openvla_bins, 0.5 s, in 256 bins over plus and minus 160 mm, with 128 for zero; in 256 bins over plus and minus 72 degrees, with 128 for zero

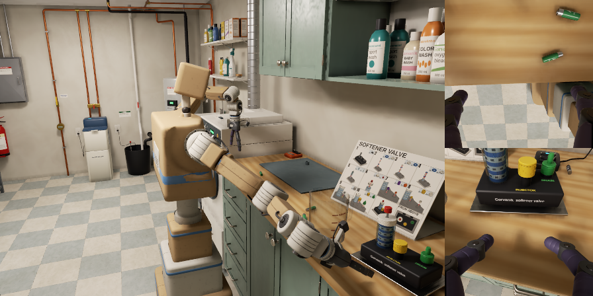R 374 325 929, 74 44 51, 46 22 -86, 64, tips 0 -40 146, 0 40 147. L 75 -13 1930, 2 97 26, 29 24 -93, 126, tips 0 75 146, 0 -74 147. Base. Camera 642, -2 -97 -26

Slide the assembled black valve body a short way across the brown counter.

done
